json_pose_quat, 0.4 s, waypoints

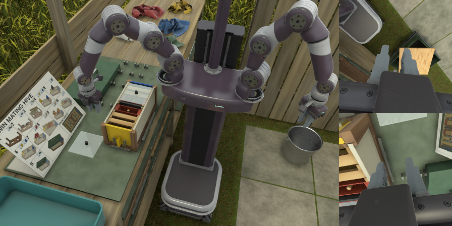R 261 -503 191, -11 1 -99, -1 -100 0, 35. L 138 437 270, -1 1 -100, 78 63 0, 24. Base. Camera 1061 58 1151, -67 -16 -73, -26 96 3
{"right": {"position": [0.261, -0.503, 0.191], "rotation": [0.002, -0.998, 0.006, 0.056], "gripper": 0.035}, "left": {"position": [0.138, 0.437, 0.270], "rotation": [0.004, -0.431, -0.902, -0.002], "gripper": 0.024}, "base": [0.000, 0.000, 0.000]}

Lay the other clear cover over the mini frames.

{"right": {"position": [0.342, -0.532, 0.144], "rotation": [-0.001, -1.000, 0.006, 0.007]}, "left": {"position": [0.139, 0.437, 0.270]}}
